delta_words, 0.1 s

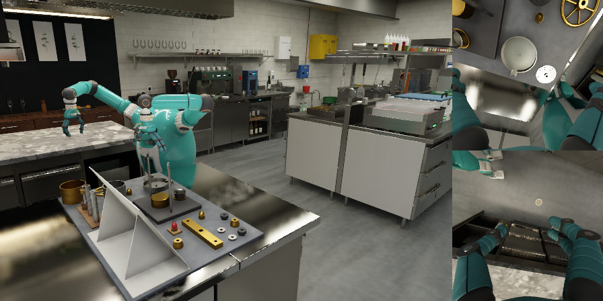R -923 439 1773, -1 100 0, -53 -1 -85, 67, tips 0 -43 145, 12 42 146, -12 41 147. L -384 436 1422, -1 100 -1, -84 0 54, 126, tips 0 101 126, 12 -102 129, -12 -102 129. Base. Camera 658, 0 30 95, 100 0 0

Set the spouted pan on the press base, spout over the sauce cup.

R right 0 open 1t500500500i500500500m500500500 L right 0t500501499i500500500m500500500 B509501511
